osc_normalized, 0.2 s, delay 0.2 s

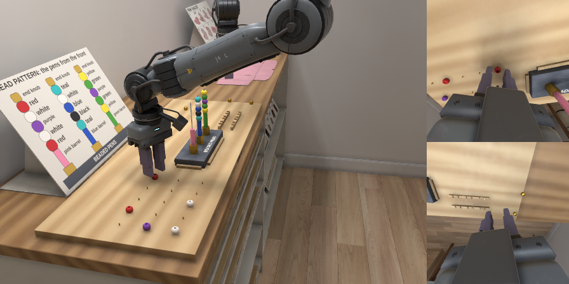R 300 -333 149, 0 0 -100, 22 -98 0, 26. L 397 154 49, 0 0 -100, -46 -89 0, 27. Base. Camera 65 935 502, 21 -88 -42, -98 -21 -4

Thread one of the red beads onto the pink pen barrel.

[0.000, 0.000, 0.000, 0.000, 0.000, 0.000, 0.45, 0.002, -0.003, -0.020, 0.000, 0.000, 0.000, 0.43, 0.000, 0.000, 0.000]
